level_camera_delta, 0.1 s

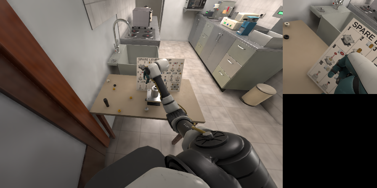R 42 483 578, -18 98 -2, -29 -3 96, 22, tips 15 21 124, 15 73 125, 6 44 74, -10 40 66, -22 39 60. Base. Head -29 46. Camera 672, 1 75 67, 100 -2 0

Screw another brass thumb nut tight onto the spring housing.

R454534489500496500501t500500500i500499500m500500500r500500500l500500500 B500500500
